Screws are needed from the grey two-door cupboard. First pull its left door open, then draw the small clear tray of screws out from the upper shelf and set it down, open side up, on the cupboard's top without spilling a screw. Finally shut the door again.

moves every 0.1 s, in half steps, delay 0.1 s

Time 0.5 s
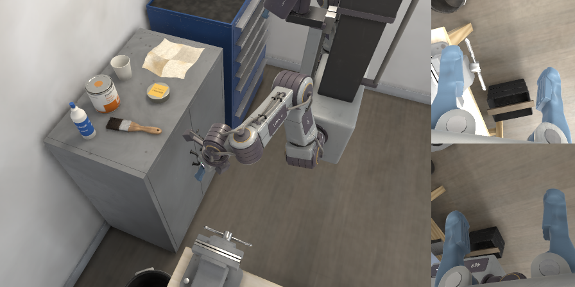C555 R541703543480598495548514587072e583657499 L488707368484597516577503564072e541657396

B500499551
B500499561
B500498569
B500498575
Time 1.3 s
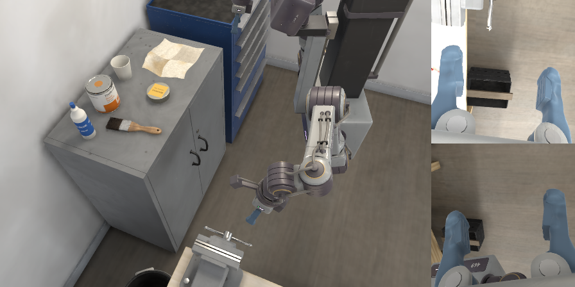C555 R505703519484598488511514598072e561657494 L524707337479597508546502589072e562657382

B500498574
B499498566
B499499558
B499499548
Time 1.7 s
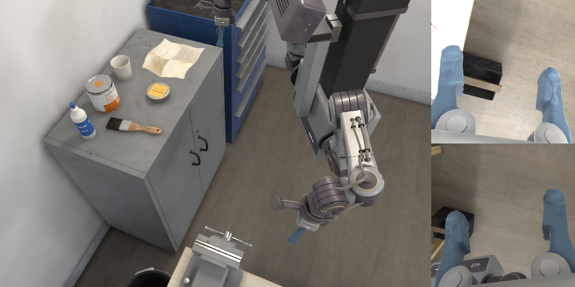C555 R492703502487598485491514599072e551657489 L545707327478597504528502596072e574657379

B500500536
B500500522
B500500510
hold
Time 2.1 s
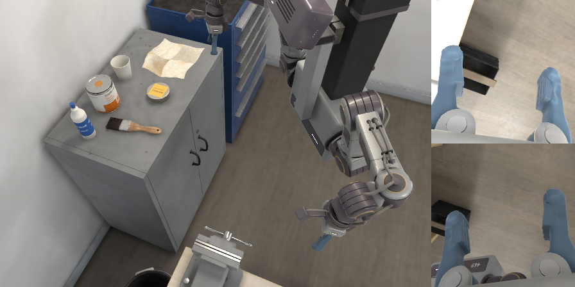C555 R487703494488598484484514598072e548657486 L554707324478597502521503598072e578657378

hold
hold
hold
R493508493498508496500 L485504508500502502500
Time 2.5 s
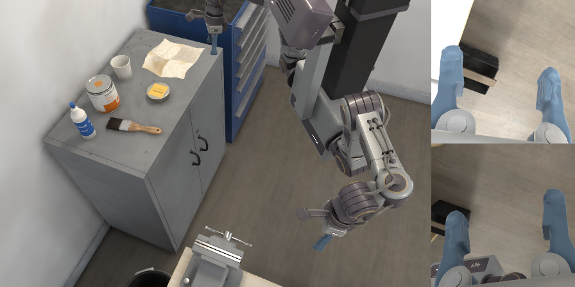C555 R487703494488598484484514598072e548657486 L553707324478597502521503598072e578657378

R486516484495518495500e497500504 L464508517502502504500e505498509
R474532469490538487500 L435514528503504506500e508496513
R462548454486556482500 L410516540505506507500
R453568435481578474500 L390522552505508511500
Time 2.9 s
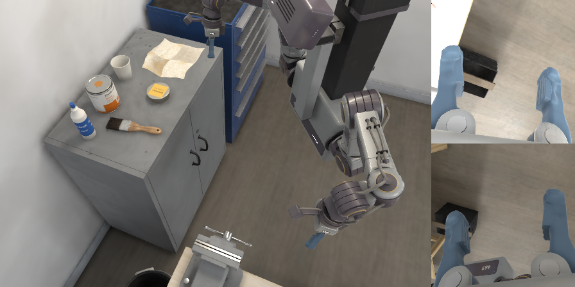C555 R484707491490598482500519598072e546657487 L546709327476597504522502597072e579657380

R445582420478596469500 L375526564508508513500
R448590410477608465500 L370532573508510515500
R452590405479614460500 L371536579508510515500
R460586406481614460500 L376538586508510517500
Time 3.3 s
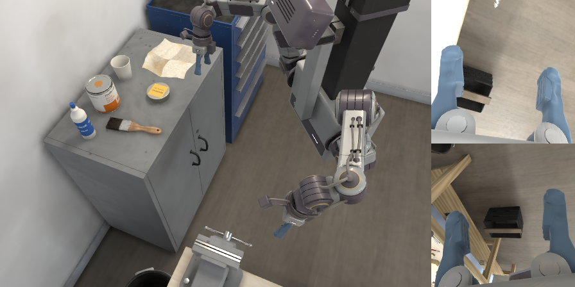C555 R477720478497597474552524582072e538660486 L527713337470595509527500596072e574658382

R468580407483614460500 L381542594510512519496
R474572409485612460500 L386544599510512519500
R481566412487610461500 L393548606510512519493e467514526
R487556415489608461500 L399550612510512519500
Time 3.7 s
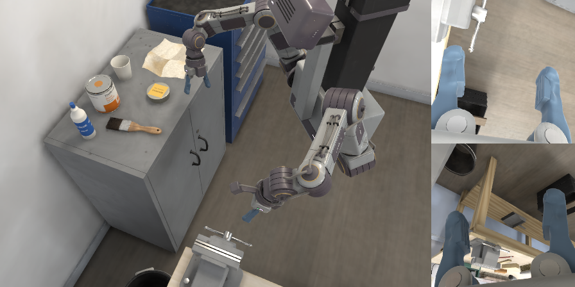C555 R472731464500595468592512537072e531663486 L509720351463592515533498594065e567660385

R492548418489608463500 L408552617513512521500e481510525
R494538422489606465500 L417554622513514521500e490506517
R497528426489606465500 L425556626513514523495e499502504
R497518432490604467500 L434558629511514523500e500500498
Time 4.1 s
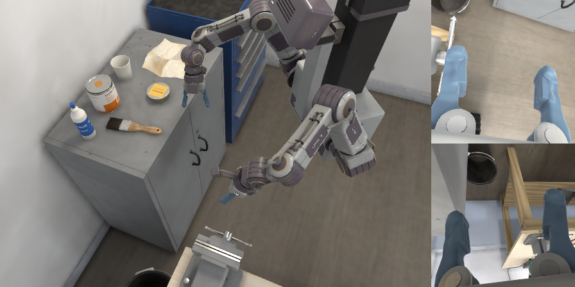C555 R471738452499593463598494482072e529665485 L495728368455586523539496592061e565662388

R500508437490602469500 L442558632511514523495e497502490
R501496443490600471500 L451560635511514521500e490504485
R502486449489598473500 L457560639513514521496e483508480
R502476455487596475500 L465562640513514521500e473514475
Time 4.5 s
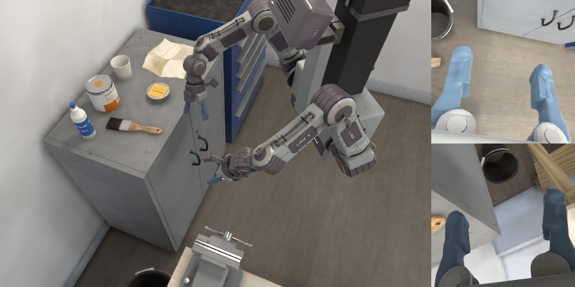C555 R471738443494592461574478436072e530664484 L486737388448580531546495589053e563662387

R501468462485594478500 L470560641513514523496e464520474
R500458470483594480500 L474562640511514523500e453530476
R501450478482592482500 L476560642511514523496e444540485
R500440486480592484500 L478560642511514521500e434550490
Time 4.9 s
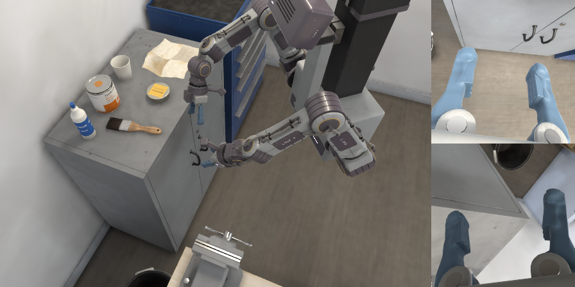C555 R471733438484590459532465412072e534662486 L481747409443572540553496585046e557666383

R501432494478590487500 L478560642513514521496e427560499
R502424504476588489500 L478560640513514521500e423572498
R503420510473586491500e543484555 L477560638513514521496e419586500
R505414520471584494500e521498600 L477560638513514521500e419600500
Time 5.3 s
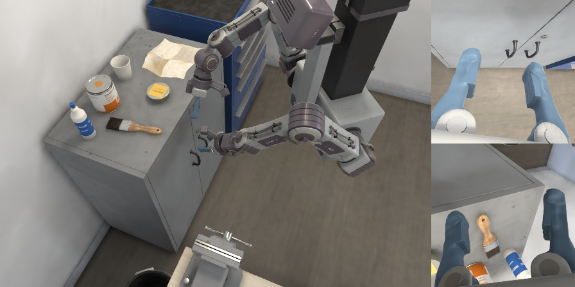C555 R472722438470586459486454412072e542658490 L478756431439563548560497580038e546676383

R508406527467584496500e500514623 L477560638513512521497e422614506
R513396541466582498500e490524626 L477558632513512521500e429620511
R517390552464582501500e490530610 L479554622510510519500e442620518
R520388564460582503500e492532594 L484544599508510515500e456606518
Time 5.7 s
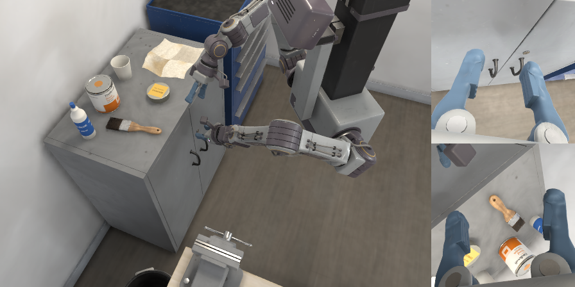C555 R473707442454580461452441436072e541661508 L474765451437554556566499575035e535693384

R523388572458580503500e496532579 L488534576508506513500e470588514
R526398573460572505500e498528563 L492522547e483558508
R525412567464560505500e500524548
R521436554474544505500e500516532
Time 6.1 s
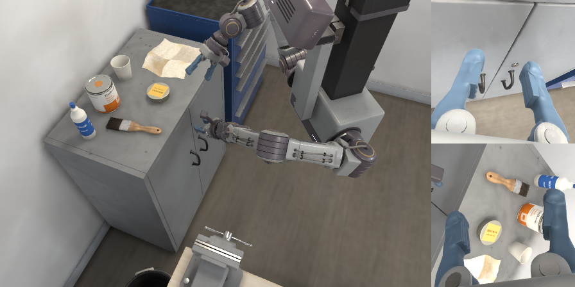C555 R477691453438571465435430472072e541665519 L472770460436549559568500574035e531704386

R515456538482530504500e501512520
R507476523490518503500
hold
R501496504498504500500
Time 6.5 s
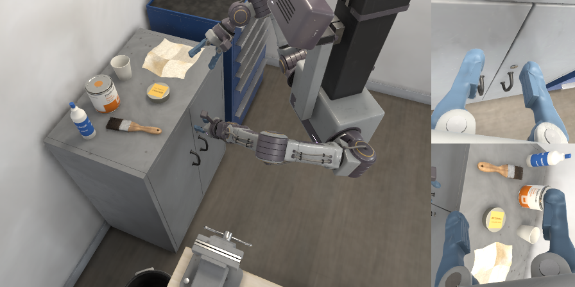C555 R479686458433567468433427487072e541667522 L472770461436548559568500574035e531705386

hold
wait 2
R500502500 L500502500
R500508500e500506500 L500508500e500508500
R500518500e500516500 L500518500e500518500
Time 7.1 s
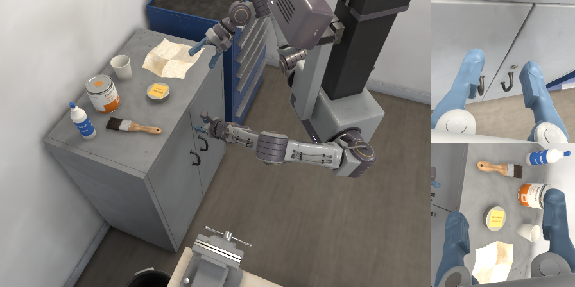C555 R479686458433567468433427488072e541667522 L472770461436548559568500574035e531705386

R500530500e500530500 L500530500e500530500
R500542500e500544498 L500542500e500542500
R500554500e500554500 L500554500e500554500
R500566500e498562502 L500566500e498564500
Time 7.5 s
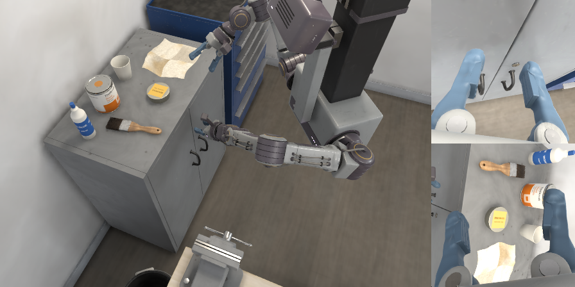C555 R479691458433567468433427488072e541672522 L472776461436548559568500574035e531710386

R500572500e497564504 L500574500e498570500
R500570500e497564504 L500570500e498568500
R500566500e498562502 L500564500e500564500
R500562500e500560500 L500560500e500560500
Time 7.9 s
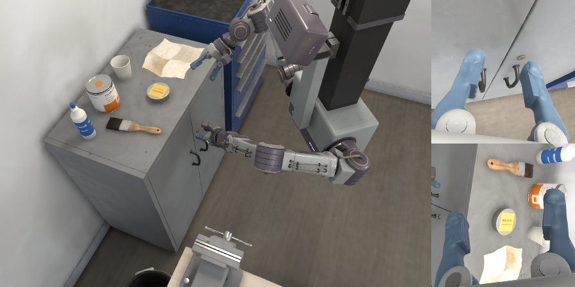C555 R479702458433567468433427488072e540682523 L472786461436548559568500574035e530721387

R500560500e500560500 L500560500e500560500
R500558500e500558498 L500558500e500558500
R500558500e500558500 L500560500e500558500
R500558500e500558500 L500558500e500558500
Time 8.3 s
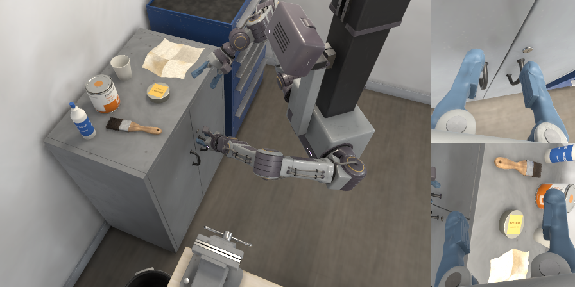C555 R479711458433567468433427488072e540691523 L472795461436548559568500574035e530730387

R500556500e500558498 L500558500e500556500
R500558500e500558500 L500560500e500558500
R500558500e500558498 L500558500e500558500
R500560500e500558500 L500560500e500560498
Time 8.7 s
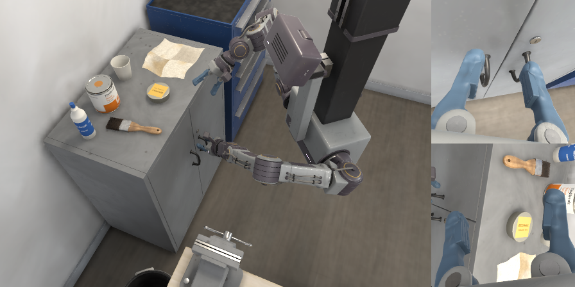C555 R479720458433567468433427488072e540700523 L472804461436548559568500574035e530739387

R500558500e500558500 L500558500e500558498
R500556500e502556498 L500556500e500556498
R500556500e500556498 L500556500e500554500
R500556500e500556498 L500556500e500554500
